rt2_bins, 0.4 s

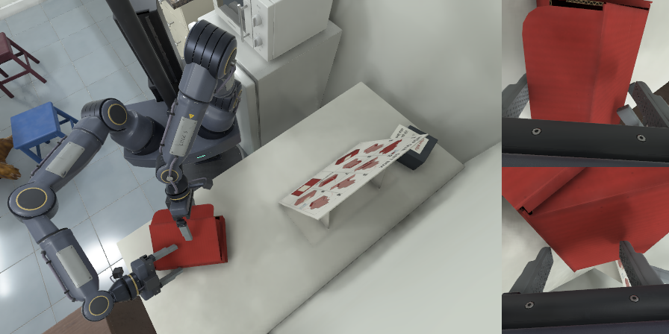R 552 -58 96, -37 75 -54, -76 8 64, 75. L 450 11 127, 45 -5 -89, 89 -9 45, 110. Base. Camera 670 210 920, -41 3 -91, 21 97 -6

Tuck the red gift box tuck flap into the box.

0 128 128 128 128 128 128 82 147 126 118 130 146 128 0 128 128 128
